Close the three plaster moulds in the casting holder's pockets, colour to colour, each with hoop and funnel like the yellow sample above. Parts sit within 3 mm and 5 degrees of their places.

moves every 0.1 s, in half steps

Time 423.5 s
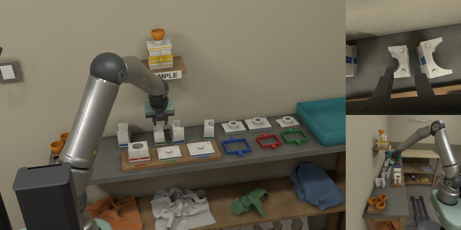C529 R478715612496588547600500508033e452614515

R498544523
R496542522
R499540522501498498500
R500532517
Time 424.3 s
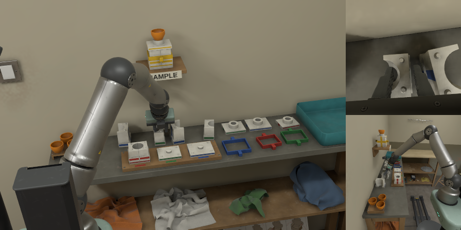C529 R477727618496588547600499509033e456620523

R500500500500500500477
hold
hold
hold
R500496497
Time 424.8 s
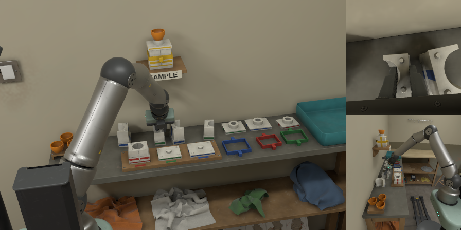C529 R477727618496588547600499509019e456620523

R500484490
R503468480
R504452464
R507444446500498500500
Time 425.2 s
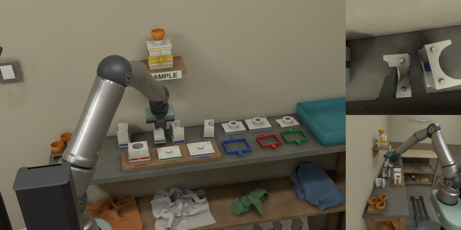C529 R478721614496588547600499509019e454616517

R510438433
R514442431499496502500
R526466440
R541494451500496500500
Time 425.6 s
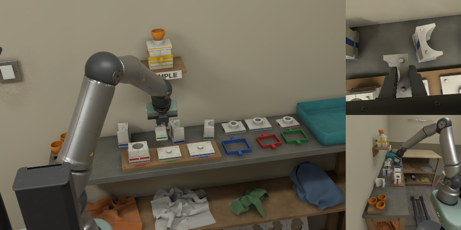C529 R481709599495588547599499511019e450609504

R551518453
R551530453500498500500
R537528460499498502500
R521518471500498500500
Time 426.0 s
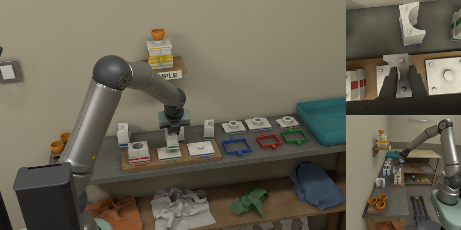C529 R491715590494588547599500513019e456610500

R510508483
hold
hold
hold
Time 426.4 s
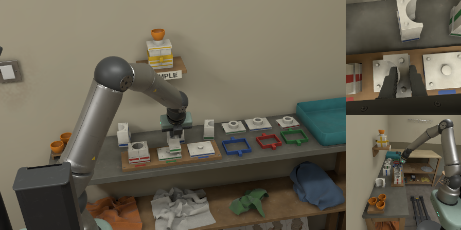C529 R492716588494588547599499514019e457610498

R500510500499498502500
R499520502
R499524502500498500500
R498520499
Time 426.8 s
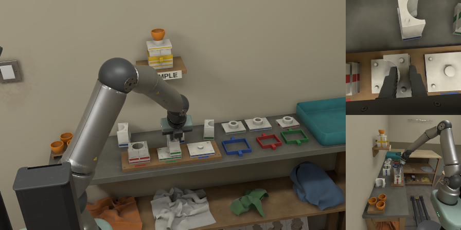C529 R492720588493588546599500515019e459612500

hold
R500502500
hold
hold
R500502500500500500513
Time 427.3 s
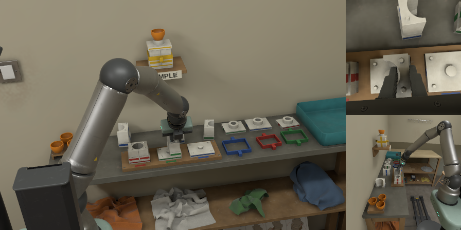C529 R492721588493588546599500515019e460612500

hold
hold
hold
R501492496
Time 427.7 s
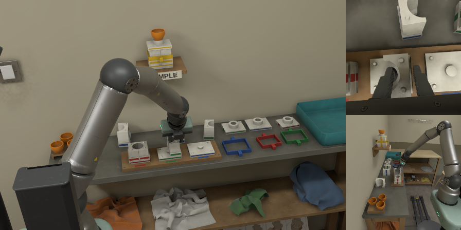C529 R492721587493588546599500515032e460612500

R502476487
R505462484
R511456485497502500500
R523466502496504499500
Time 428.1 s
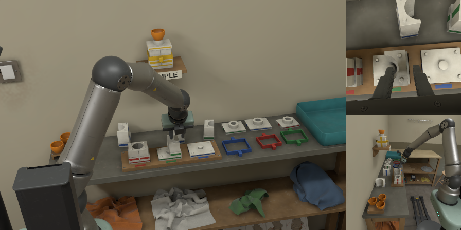C529 R494713585494589545599500514032e456609497

R536484529496508499500
R551500555492512501500
R563506573490514500500
R570508584488516499500
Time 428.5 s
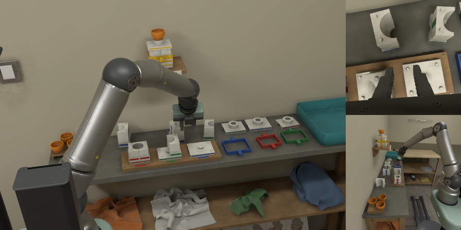C529 R506712598497592540600501505032e460615507

R575508587488516499500
R570508584488516499500
R561506572491514499500
R549504555494512498500
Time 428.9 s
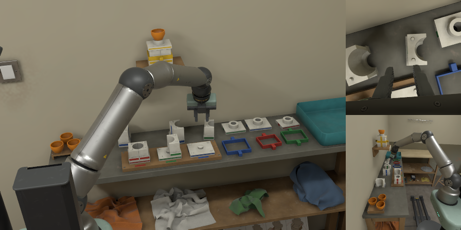C529 R521714615501595532600501494032e467630525

R534504538496508499500
R519502524498504499500
hold
hold
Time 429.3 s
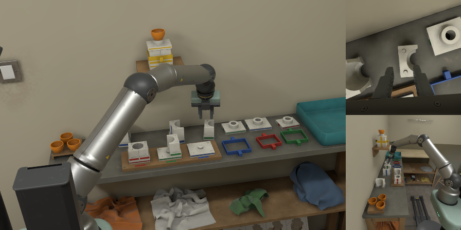C529 R524714619503595531600500491032e469636531

R501500498
hold
hold
R501518506
R502536511499500502500
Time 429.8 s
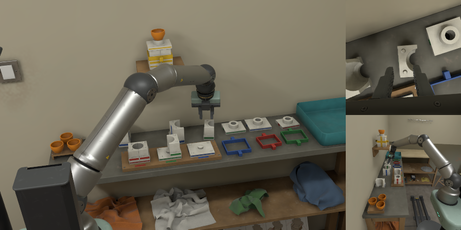C529 R524715619503595531600500491032e470637531

R502546514
R502544514
R501540513
R500534510
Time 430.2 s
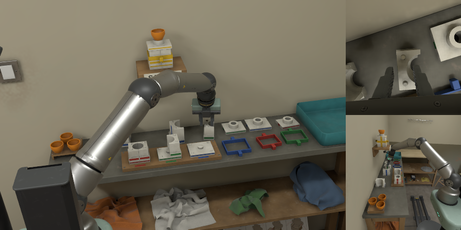C529 R525725622502595530600501491032e472643535

R501518506
hold
hold
R500500500500500500477
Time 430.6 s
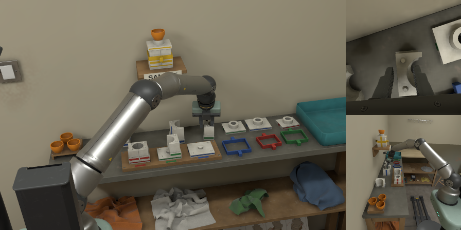C529 R525728623502595530600500491032e472644536

hold
hold
hold
R498498499
R496484492
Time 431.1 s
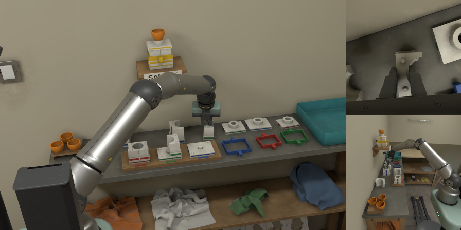C529 R525727623502595530600501491018e472644536

R491468486
R477452471
R459444458500498500500
R446434445500496500500
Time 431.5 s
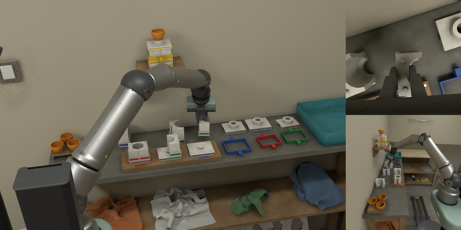C529 R518716615502595531600500492018e468633529

R436430441500494500500
R426432441500492500500
R417440444499490502500
R407452447499488502500
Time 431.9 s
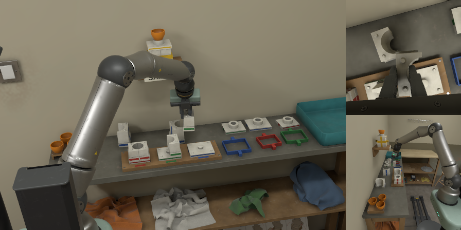C529 R501703602500595531600500498018e455616516

R402462451499486502500
R399474451497484500500
R401488452498484499500
R419516455500486500500
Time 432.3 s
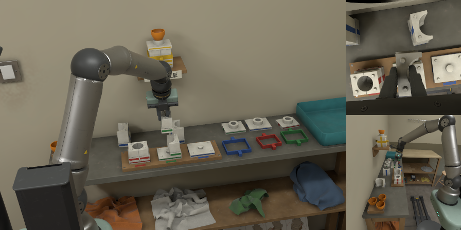C529 R480699592498595531600499510018e441606504

R443546459499490502500
R472566467499494502500
R492570477
R503558485500498500500
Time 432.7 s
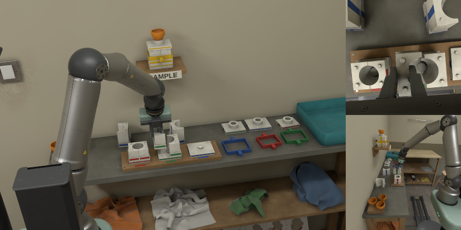C529 R475713585496595530599500514018e440605502

R506538492
R504516495
R501504498
hold
hold
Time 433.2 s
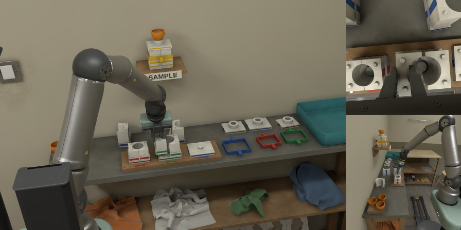C529 R475716585496595530599500514018e442606503

R506508502
R512514501
R512516501499500502500
R507516500
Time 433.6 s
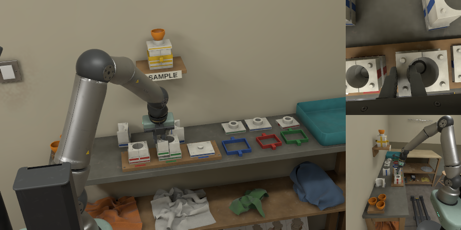C529 R477719585495595530599500514018e445607505

R504514501
R502512501
R500506500
hold
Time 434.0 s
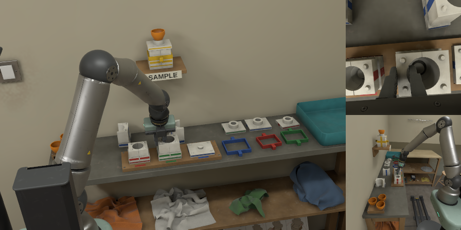C529 R478721585495595530599501514018e446608506

hold
R500504500500498500513
hold
R500502500500500500500
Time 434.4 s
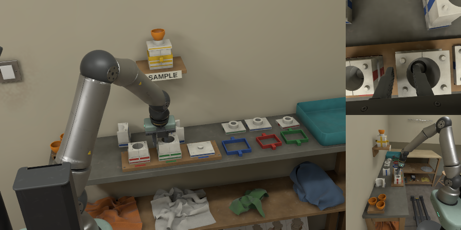C529 R478722585495595530599501515031e446608506

hold
R500490497
R501474491
R498460489
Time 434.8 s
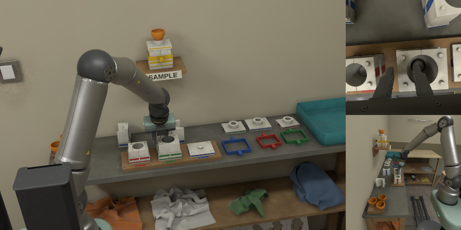C529 R478718584495595530599500515031e445607504

R492454494
R477464511500502500500
R459480532500504500500
R441494554500504500500
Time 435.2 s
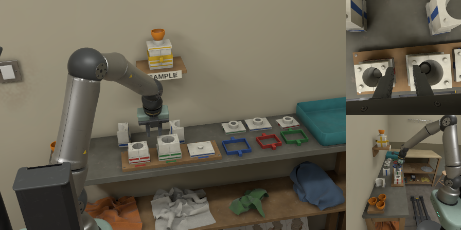C529 R471711588496595530599500513031e440605502

R426498567500504500500
R417500573500506500500
R413500578500506500500
R418500571502504501500e488512541
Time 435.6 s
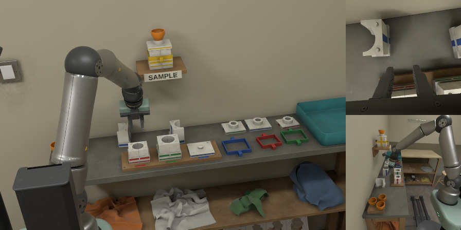C529 R452711604497595530600500509031e435607511

R431500561503504500500e488512536
R447498548501504498500
R460500535500502500500
R479500519
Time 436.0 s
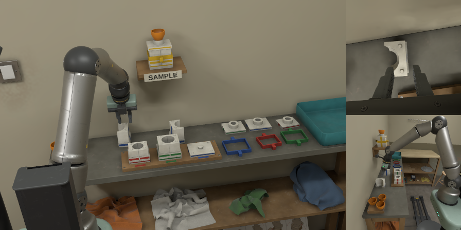C529 R442711614498595531600500506031e433609518

R492500507
hold
hold
R501518506500502500500
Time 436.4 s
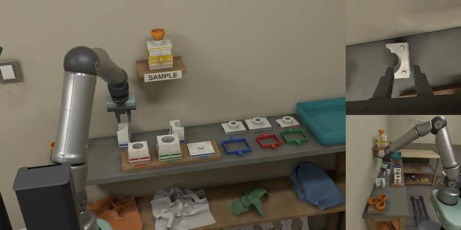C529 R441711614498595531600500506031e433609519

R501536513
R500546517
R501546516
R501542513
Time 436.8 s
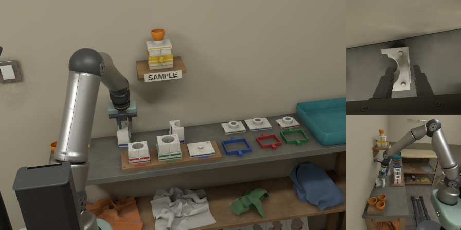C529 R442721618498595531600500506031e434613525

R499534512
R500518507
hold
hold
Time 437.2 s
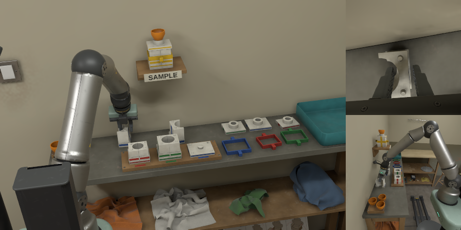C529 R441725619498595531600500506031e435615528

hold
R500500500500500500478
hold
hold
hold
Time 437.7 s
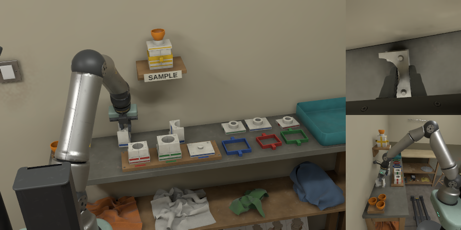C529 R441725619498595531600500506018e435615528

R500498497
R500482493
R505462486
R516446472
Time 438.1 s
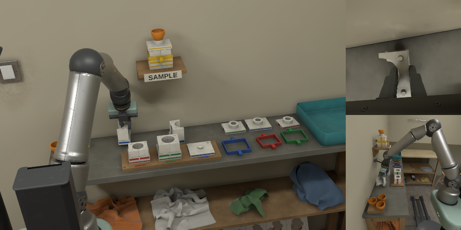C529 R442719617498595531600500506018e434613525

R529436457
R548430441500498500500
R564430433
R580440435500498500500
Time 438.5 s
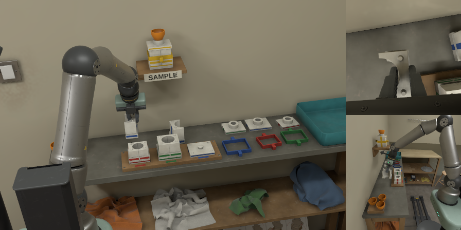C529 R454704603498595531600500507018e434606510

R591452443500498500500
R606470456500498500500
R616482466500496500500
R619492473
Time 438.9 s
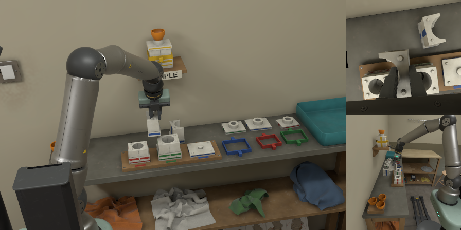C529 R478699594497595531600500509018e439605504

R620494474500498500500
R621496477500498500500
R620500479500496500500
R618516485501496498500
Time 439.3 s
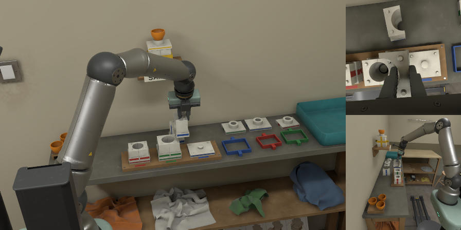C529 R504698589496595531599500512018e451610506

R612536493501498498500
R591552504500498500500e573550522
R566558511
R541550512501498498500
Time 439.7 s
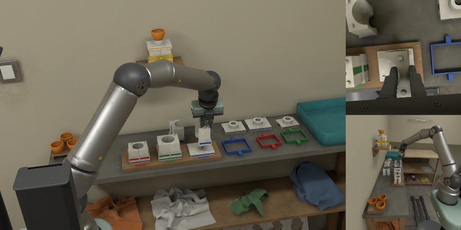C529 R523710590495595531599501513018e466620511

R522534511
R509516504
hold
hold
hold
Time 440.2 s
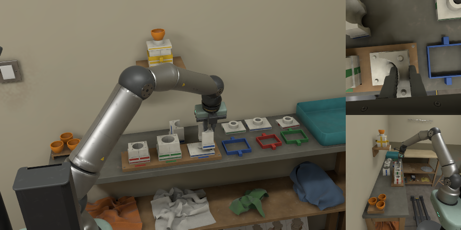C529 R525713591496595531599500514018e469623512

R499510502
R500520503497500500500
R500524503
R500520500
